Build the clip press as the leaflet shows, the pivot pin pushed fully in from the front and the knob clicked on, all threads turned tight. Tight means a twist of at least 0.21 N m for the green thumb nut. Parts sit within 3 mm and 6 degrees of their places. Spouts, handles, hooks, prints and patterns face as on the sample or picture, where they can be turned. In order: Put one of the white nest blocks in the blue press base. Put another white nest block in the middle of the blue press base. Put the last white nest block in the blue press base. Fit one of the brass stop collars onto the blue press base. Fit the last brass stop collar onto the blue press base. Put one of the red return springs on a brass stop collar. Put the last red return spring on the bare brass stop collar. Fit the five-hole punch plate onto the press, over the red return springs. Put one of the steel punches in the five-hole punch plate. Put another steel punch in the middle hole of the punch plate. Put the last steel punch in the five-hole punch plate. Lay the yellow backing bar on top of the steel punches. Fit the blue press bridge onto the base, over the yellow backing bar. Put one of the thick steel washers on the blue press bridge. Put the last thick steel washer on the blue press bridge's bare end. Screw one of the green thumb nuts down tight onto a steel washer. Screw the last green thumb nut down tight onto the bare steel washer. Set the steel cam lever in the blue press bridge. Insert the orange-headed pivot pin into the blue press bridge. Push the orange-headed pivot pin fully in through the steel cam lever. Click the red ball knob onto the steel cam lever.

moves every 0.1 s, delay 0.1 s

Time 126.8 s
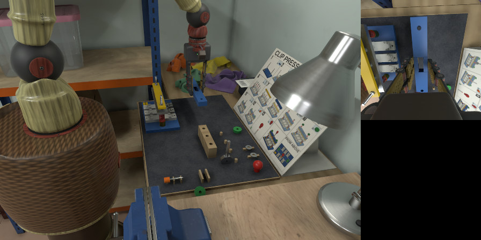C533 R508612487501600500598499519034e444468447

R452470488
R453470489
R454470489
R457475489
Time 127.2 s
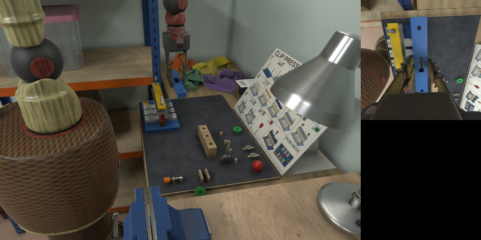C533 R487599482501600500598499519034e421457435

R463482491
R476495494
R488504497
R496506498
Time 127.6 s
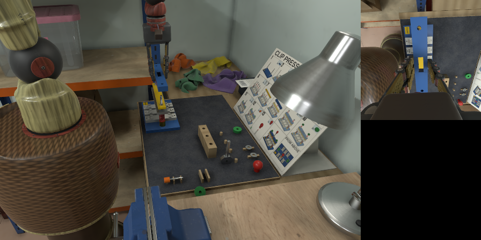C533 R474594479501600500598499519034e412455430

R499501499
hold
hold
hold
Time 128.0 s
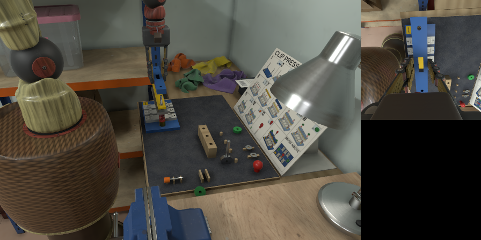C533 R474596479500600500598500519034e413455431

hold
R500499500
R500501500
R499503500
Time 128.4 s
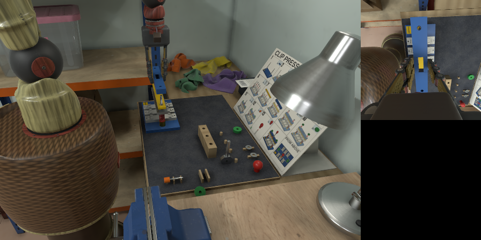C533 R474596479500600500598500519034e414455431

R499503499
R499502499
R499502498
R499503499
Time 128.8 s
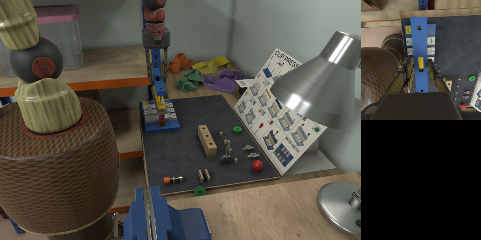C533 R474598479500600500598500519034e415456432

R499503499
R499503499
R499503499
R499503499
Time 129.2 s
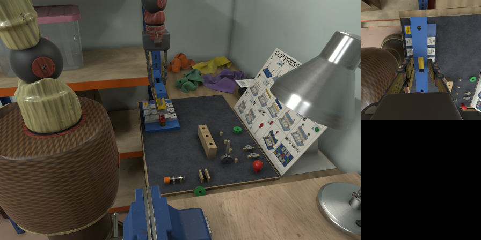C533 R474600479500600500598500519034e416456433

hold
hold
hold
R499506499
R499515499501500500510
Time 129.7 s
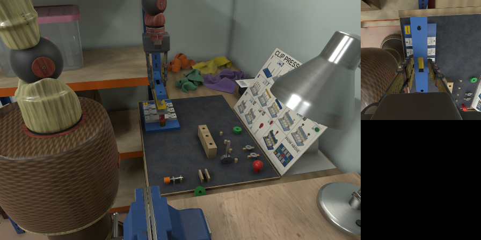C533 R474601479500600500598500519034e416456433

R499517499
R499511499
R499504499
hold
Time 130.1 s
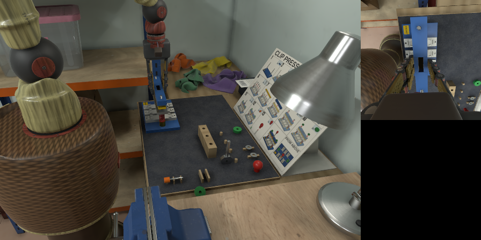C533 R474608479500600500598500519034e420458436

hold
hold
hold
hold
R499488499
